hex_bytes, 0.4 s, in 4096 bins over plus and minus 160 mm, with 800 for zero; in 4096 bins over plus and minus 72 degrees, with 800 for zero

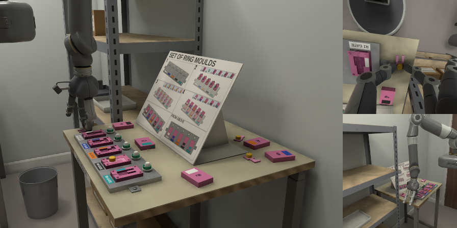R -299 351 1064, -2 100 3, -53 -4 85, 18, tips 0 -21 176, 30 121 160, 0 20 178, -30 121 161. Base. Camera 376, 0 28 96, 100 0 0

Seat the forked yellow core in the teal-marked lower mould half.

800800800800800800FFF8008317EC8007D48248007997DC8007CD824800800800
